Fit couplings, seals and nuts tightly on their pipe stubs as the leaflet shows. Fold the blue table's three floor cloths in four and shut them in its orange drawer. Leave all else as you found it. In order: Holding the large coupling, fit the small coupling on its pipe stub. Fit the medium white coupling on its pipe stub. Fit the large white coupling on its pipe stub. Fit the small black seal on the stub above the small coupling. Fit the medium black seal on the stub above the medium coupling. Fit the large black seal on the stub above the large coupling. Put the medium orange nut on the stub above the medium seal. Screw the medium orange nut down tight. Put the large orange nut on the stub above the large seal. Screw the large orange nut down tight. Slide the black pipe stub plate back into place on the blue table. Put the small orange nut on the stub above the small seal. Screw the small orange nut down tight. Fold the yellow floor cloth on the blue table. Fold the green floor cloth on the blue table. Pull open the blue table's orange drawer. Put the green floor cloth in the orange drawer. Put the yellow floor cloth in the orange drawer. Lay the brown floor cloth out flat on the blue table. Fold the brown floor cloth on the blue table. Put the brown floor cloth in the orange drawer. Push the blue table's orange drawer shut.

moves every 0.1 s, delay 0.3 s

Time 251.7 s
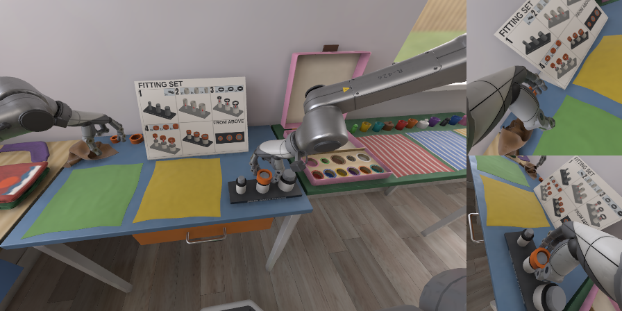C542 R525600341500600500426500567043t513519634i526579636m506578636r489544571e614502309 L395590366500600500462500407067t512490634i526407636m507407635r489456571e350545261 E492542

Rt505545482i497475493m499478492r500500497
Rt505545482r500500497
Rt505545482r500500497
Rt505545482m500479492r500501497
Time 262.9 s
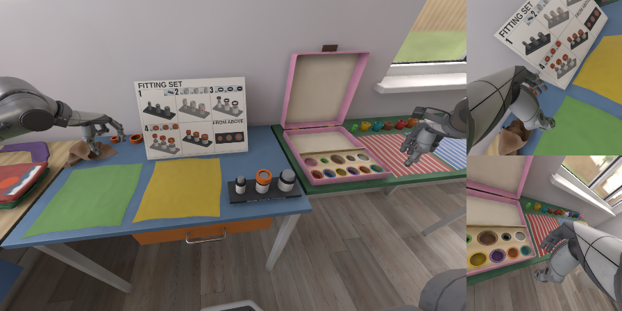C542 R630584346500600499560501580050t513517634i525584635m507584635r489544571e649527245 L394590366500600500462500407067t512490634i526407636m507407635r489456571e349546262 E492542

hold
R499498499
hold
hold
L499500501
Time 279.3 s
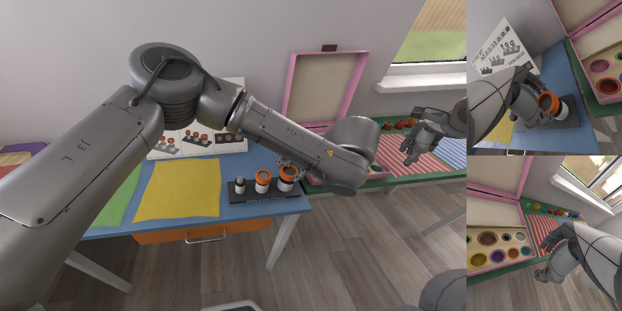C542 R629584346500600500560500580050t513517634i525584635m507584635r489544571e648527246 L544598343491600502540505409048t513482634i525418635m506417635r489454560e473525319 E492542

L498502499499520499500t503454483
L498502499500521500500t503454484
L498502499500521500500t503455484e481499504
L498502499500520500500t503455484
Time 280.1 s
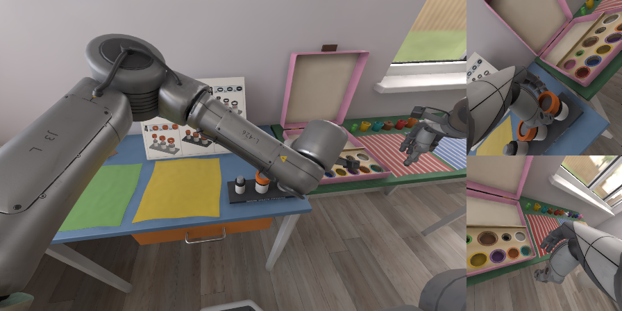C542 R629584346500600500560500580050t513517634i525584635m507584635r489544571e649527246 L544598343494600507483506402048t513482634i525418635m506418635r489454560e457523323 E492542

L498502499500520499500t503455484
L498502500499520500500t502455484m500522493
L497502500499521500500t502455484
L497502500500521500500t502455484
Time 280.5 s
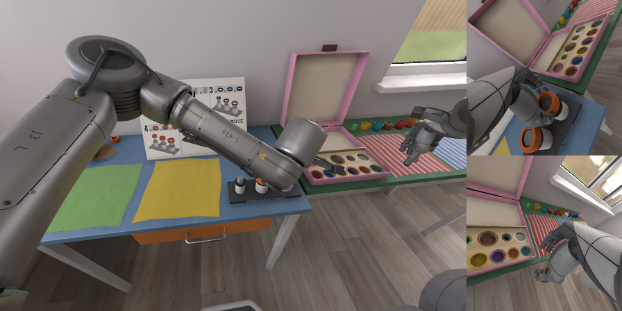C542 R629584346500600500560500580050t513517634i525584635m507584635r489544571e649527245 L544598343496600508456505411048t513482634i526418635m507418635r489454560e449523324 E492542

L497502500500520500500t502456484e485501500
L497502500500520500500t502456484
L498501500499520500500t502456485
L497501500499520500500t503455484
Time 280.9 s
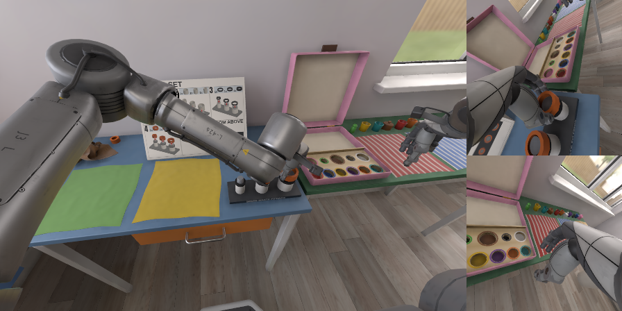C542 R629584346500600500560500580050t513517634i525584635m507584635r489544571e649527246 L544598343498600509432505427048t513482634i527418635m508417635r489454560e441524325 E492542

L497502500500520500500t503455484
L497502500500520500500t503455484
L497502500499520500500t503455484e501484496
L497502500499521500500t503455484
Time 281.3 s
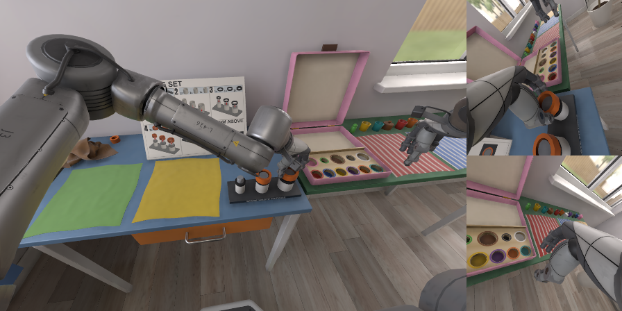C542 R629584346500600500560500580050t513517634i525584635m507584635r489544571e649527245 L544598343501600509414505450048t513482634i527418635m508417635r489454560e436523324 E492542

L497502500500521500500t503455484
L497502501500520501500t503455484
L497502502500519501500t503455484e517481493
L498502502501519500500t503455484
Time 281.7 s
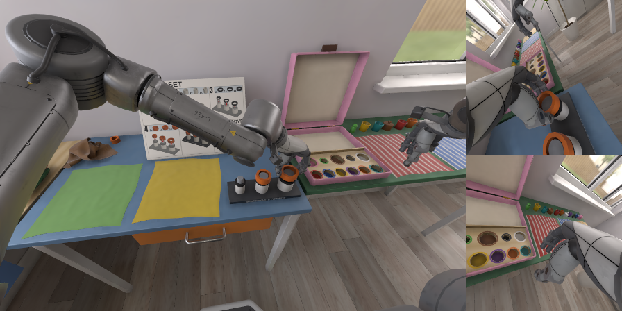C542 R629584346500600500560500580050t513517634i525584635m507584635r489544571e649527245 L544599343504600508403505477048t513482634i527418635m508417635r489454560e435517322 E492542

L497502501500520500500t503455484
L497502501500521501500t503455484
L498502501500521501500t503456484
L498501501500520501500t503456484i496525494m499523492
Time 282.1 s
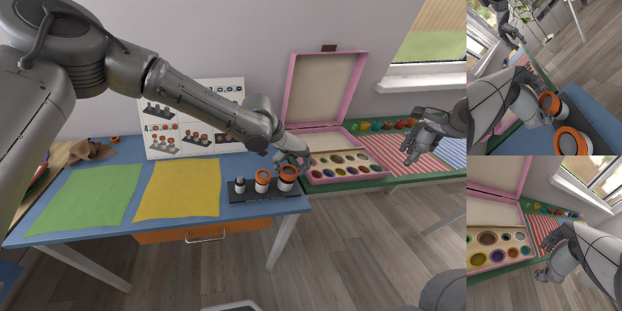C542 R629584346500600500560500580050t513517634i525584635m507584635r489544571e648527246 L543598344506600507400506505048t513481634i527418635m508417635r489454560e439512321 E492542

L498501501500520501500t503455484e507532506
L498502501500520500500t503455484m499524492
L498502501500519500500t504455484
L498501501500513501500t504455484
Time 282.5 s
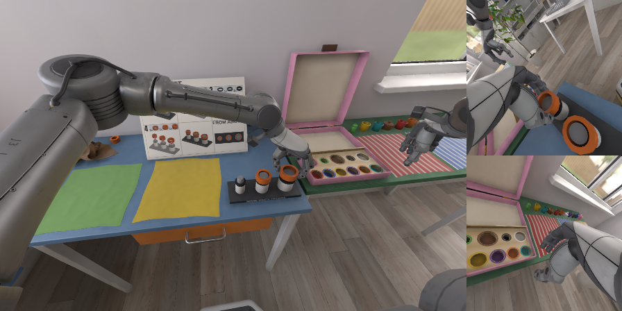C542 R629584346500600500560500580050t513517634i525584635m507584635r489544571e649527246 L543598343507600505406505533048t513481634i527417635m508417635r489454560e435529325 E492542

L498501501500505501500t504455484
Lt504455484
Lt504455484
Lt502465490i497519496m499518495
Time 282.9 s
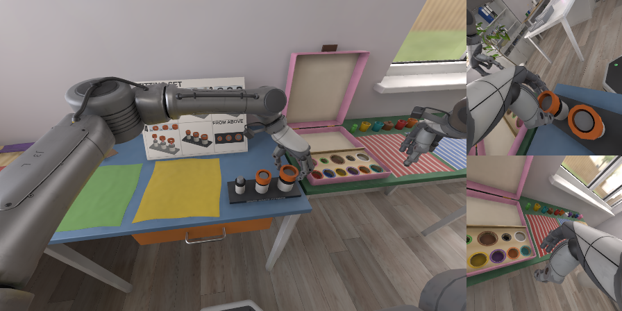C542 R629584346500600500560500580050t513517634i525584635m507584635r489544571e649527245 L543599343508600503416505553048t513481634i527417635m508417635r489454560e439538327 E492542

Lt500488498i499507499m500507499
L499500500t500501500i500499500m501500500
Lm501500500
L499500499500500501500t500501500m500500499
L499500499500500503500i499500500m499500500
L499499499499500504500t500502500i499498500m500498500e510493499
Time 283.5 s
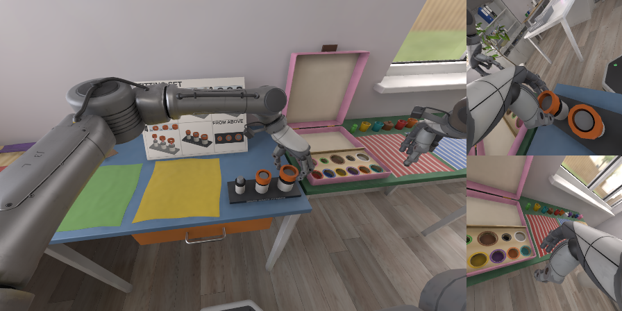C542 R629584346500600500560500580050t513517634i525584635m507584635r489544571e649527245 L543599343508600503415505553052t513483634i527415635m508415635r489454560e439538327 E492542

L500499499498500505500t499505500i499495500m500495500r500501503e513495499
L500498498498500505500t499503500r500502506
Lt500501500m499498500r500503507
Lt500499500i500501500m499501500r500501506
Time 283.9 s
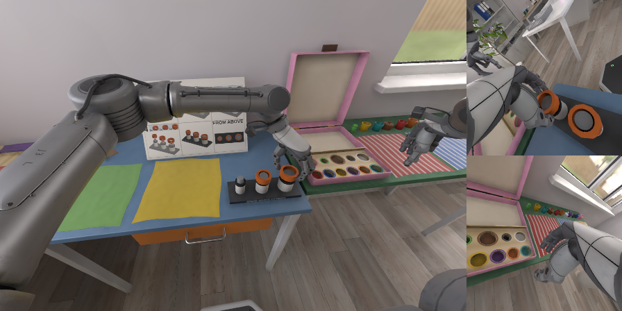C542 R629584346500600500560500580050t513517634i525584635m507584635r489544571e649527245 L543599343504600502415503553056t513484634i526413636m508413635r489454560e441537326 E492542

Li500503500m499503500r500500505
Lt500499500i500503500m500503500r500500503
Li500502500m500503500
Lt500499500
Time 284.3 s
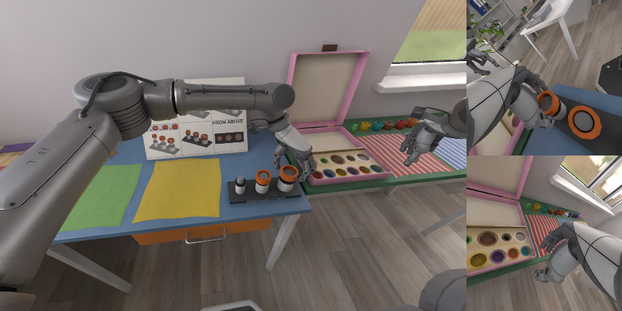C542 R629584346500600500560500580050t513517634i525584635m507584635r489544571e649527245 L543598343500600500415500553060t513486634i526410636m507410635r489456569e443536326 E492542

hold
L499499499
L499499499500497501500
L499499499500479501500
L499499499500462500500e484458493
L499499498500459499500
